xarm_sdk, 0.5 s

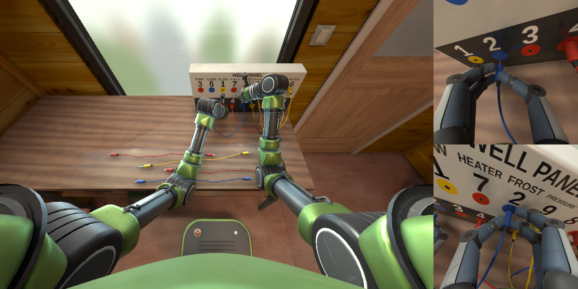R 731 -142 176, 83 -1 -56, 24 -90 37, 10, tips 0 -9 145, 12 24 147, -12 13 147. L 717 11 67, 75 21 -63, -5 -93 -36, 3, tips 0 -4 141, 12 -25 147, -12 -23 150. Base. Head 0 56. Camera 105 -1 638, 55 0 -83, 0 -100 0
right.set_servo_cartesian([731.0, -142.5, 176.4, 146.5, -47.6, 41.3])
right.set_gripper_position(67)
right.move_thumb(0.0, -8.7, 145.1)
right.move_index(11.5, 24.2, 146.6)
right.move_middle(-11.5, 12.7, 147.4)
left.set_servo_cartesian([716.8, 11.0, 67.5, -150.0, -43.2, -24.7])
left.set_gripper_position(18)
left.move_thumb(0.0, -3.8, 140.9)
left.move_index(11.5, -24.5, 146.6)
left.move_middle(-11.5, -22.6, 149.9)
base.move(0.0, 0.0, 0.0)
head.move(0.1, 56.2)

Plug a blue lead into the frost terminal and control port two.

right.set_servo_cartesian([735.0, -142.2, 176.7, 146.3, -47.8, 41.5])
right.set_gripper_position(0)
right.move_thumb(0.0, 2.0, 140.8)
right.move_index(11.5, 24.8, 146.5)
right.move_middle(-11.5, -6.9, 139.0)
left.set_servo_cartesian([734.6, 11.5, 67.7, -150.2, -42.8, -23.3])
left.set_gripper_position(0)
left.move_thumb(0.0, -18.1, 131.8)
left.move_index(11.5, -24.5, 146.1)
left.move_middle(-11.5, 9.9, 136.6)
base.move(-0.1, 0.0, 0.0)
